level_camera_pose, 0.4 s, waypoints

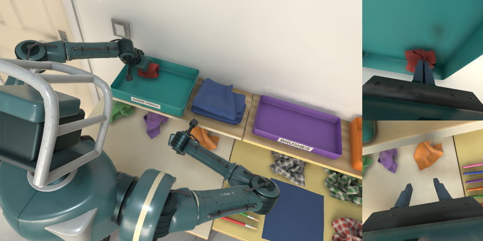R 81 917 568, 14 86 49, 96 0 -28, 55. L -115 783 872, 23 85 48, -92 2 40, 3. Base. Camera 1167, 5 80 60, 100 -7 0
R520729392514586549596500472055 L471696468523585548408502540003 B500500500

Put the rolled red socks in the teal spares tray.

R520729392514586549596500473055 L469702465523584548408502540004
